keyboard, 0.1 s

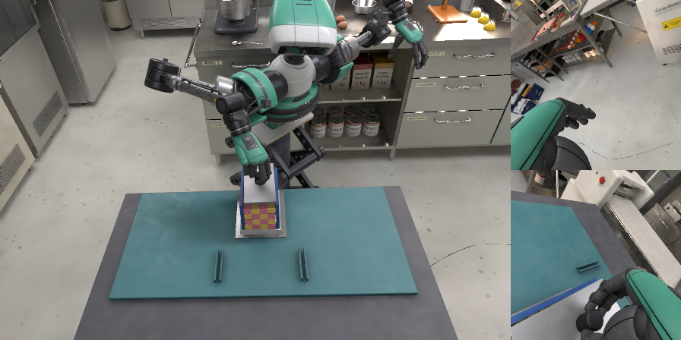R -28 761 828, -1 100 -1, 52 -1 -85, 18, tips 15 28 124, 24 62 125, 6 60 125, -10 43 56, -22 42 51. L 508 683 1340, 0 100 0, -66 0 75, 96, tips 15 12 123, 21 -106 124, 4 -106 125, -13 -107 122, -28 -104 102. Base. Camera 933, -3 66 75, 100 5 0

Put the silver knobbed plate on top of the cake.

R> f3 x14
